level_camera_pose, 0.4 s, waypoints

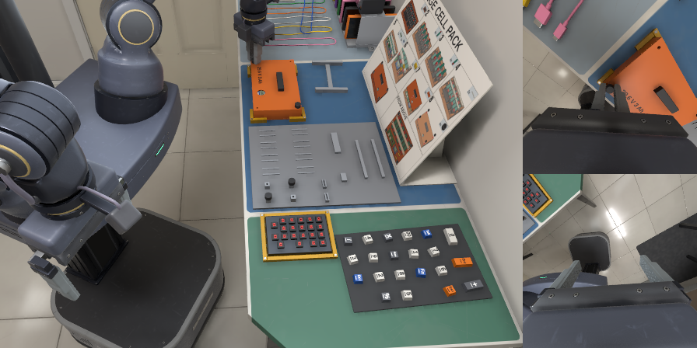R -210 500 276, 0 100 0, -40 0 -92, 110. L -15 726 1018, 0 100 0, 71 0 -70, 14. Base. Camera 777, 1 77 63, 100 -1 0
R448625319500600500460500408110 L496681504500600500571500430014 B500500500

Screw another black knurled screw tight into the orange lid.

L496682504500600500486500401000
